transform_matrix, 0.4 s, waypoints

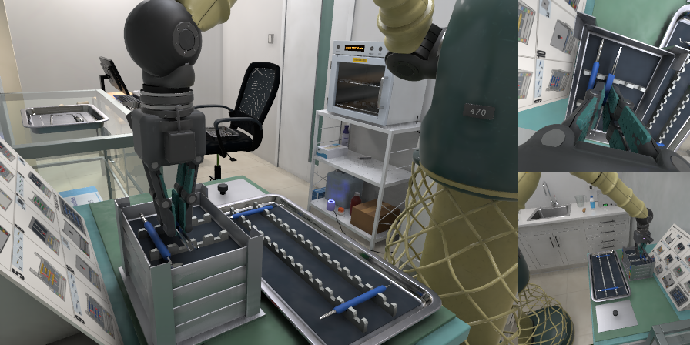R 886 -170 142, 0 0 -100, -98 21 0, 9. Camera 1109 224 375, -66 -67 -35, -72 69 3
matrix: -0.214 -0.977 0.001 0.886 -0.977 0.214 -0.005 -0.170 0.004 -0.002 -1.000 0.142; gripper: 0.009

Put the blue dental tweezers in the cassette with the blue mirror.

matrix: -0.220 -0.976 0.004 0.887 -0.976 0.220 -0.012 -0.171 0.010 -0.006 -1.000 0.125; gripper: 0.006
